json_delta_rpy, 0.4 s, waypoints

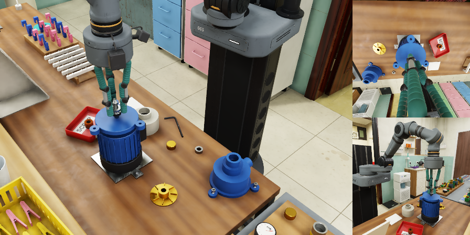R 615 77 182, 1 0 -100, 56 -83 0, 22. Base. Camera 1048 639 732, -58 -50 -64, -66 75 1

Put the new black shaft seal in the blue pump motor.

{"arm": {"position": {"x": 0.0, "y": 0.0, "z": -10.0}, "rotation": {"roll": 0.0, "pitch": -0.1, "yaw": 0.1}, "grip": 0.14}, "base": {"forward": -0.1, "left": -0.4, "turn_left": 0.0}}
